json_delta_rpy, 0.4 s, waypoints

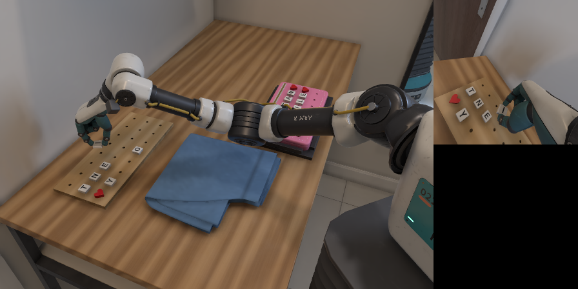R 550 -595 99, 1 -1 -100, 94 -34 1, 10, tips 15 30 124, 15 65 125, 7 45 63, -10 42 56, -22 41 51. Base. Camera 520 192 710, -28 -71 -65, -93 36 0

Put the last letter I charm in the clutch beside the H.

{"arm": {"position": {"x": -25.1, "y": -3.8, "z": -0.5}, "rotation": {"roll": 0.2, "pitch": -0.2, "yaw": 9.4}, "grip": 0.00, "thumb": {"thumb_x": 1.2, "thumb_y": 8.1, "thumb_z": -2.1}, "index": {"index_x": 1.1, "index_y": -7.4, "index_z": -1.8}, "middle": {"middle_x": 0.0, "middle_y": 0.1, "middle_z": -0.1}, "ring": {"ring_x": -0.1, "ring_y": -0.6, "ring_z": 0.9}, "little": {"little_x": 0.8, "little_y": -0.9, "little_z": 1.0}}, "base": {"forward": 0.0, "left": 0.1, "turn_left": 0.0}}
